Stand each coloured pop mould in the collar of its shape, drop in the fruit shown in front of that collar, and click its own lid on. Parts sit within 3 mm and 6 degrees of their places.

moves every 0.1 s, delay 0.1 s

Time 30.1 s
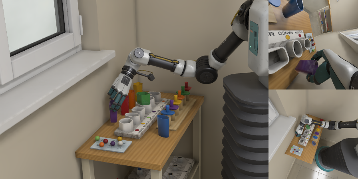C520 R473672691444583504498504400048t515514625i524577626m506578625r490540560l479541554e575641702

R520450489508506508500r500501497l500500498
R520460498507511508500
R518473505505515508500
R516485511503518507500r499501499l500501499
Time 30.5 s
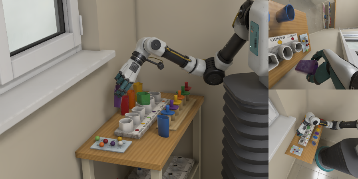C520 R481654688436575518488513402048t515514625i524577626m506578625r491541557l479541552e583644705

R513489515502520506500
R511490517502520505500
R509490517502519505500
R509491518501519505500
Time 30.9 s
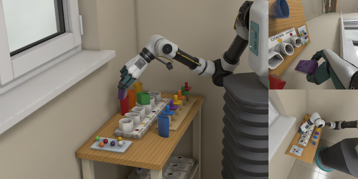C520 R486650696438569537461514409048t515514625i524577626m506578625r490542556l478542551e592646707

R508491519501520505500
R508492520501520504500
R507492520500520503500
R507492520500520503500
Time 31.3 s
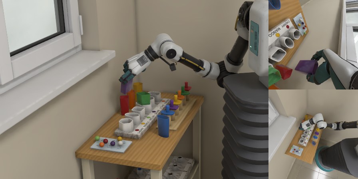C520 R489647704446565553437511423048t515514625i524577626m506578625r490542556l478542551e597648705

R507493520500520503500
R507494519500520503500
R507494520499521502500
R508494519499521502500
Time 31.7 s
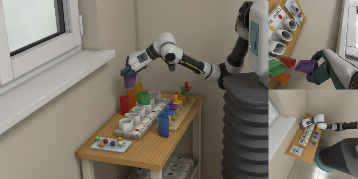C520 R492645713460564566418508443048t515514625i524577626m506578625r490542556l478542551e597650703

R509495519499520502500
R510496518499520502500
R510497518499520501500
R511498517498521501500
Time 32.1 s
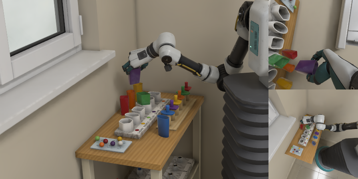C520 R497644722478565573405504468048t515514625i524577626m506578625r490542556l478542551e596650701

R512500517498520500500
R514501518498520500500
R515503519497520500500
R516505519496520501500
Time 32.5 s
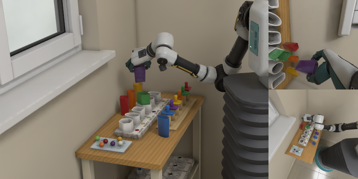C520 R502645729499567574400503495048t515514625i524577626m506578625r490542556l478542551e594650700

R518507520495520501500
R520511521493518502500
R520514524492517503500
R521519526490516504500
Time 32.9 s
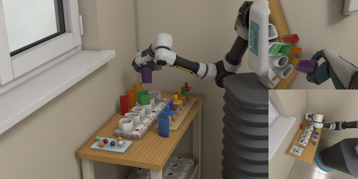C520 R510649737515574566402502521048t515514625i524577626m506578625r490542556l478542551e595648706

R520525528489515505500
R516527523490511505500
R510525516492506504500
R505518507495501503500
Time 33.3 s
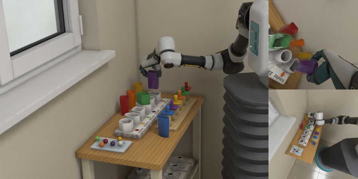C520 R518660747521583552408500538048t515514625i524577626m506578625r490542556l478542551e606638722

hold
R500501498499500500500
R499498498
R499499499500500500500
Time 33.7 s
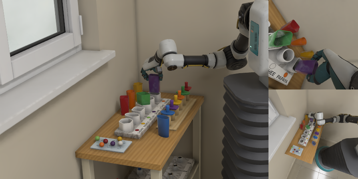C520 R518663748520585549408500539048t515514625i524577626m506578625r490542556l478542551e609635726

hold
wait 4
R499498499
hold
hold
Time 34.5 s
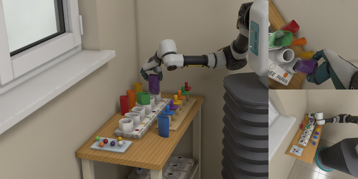C520 R518663749520585549408500539048t515514625i524577626m506578625r490542556l478542551e609635726

hold
R498505498500499499500
R496512498
R497518498500499499500
R499520498500499500500
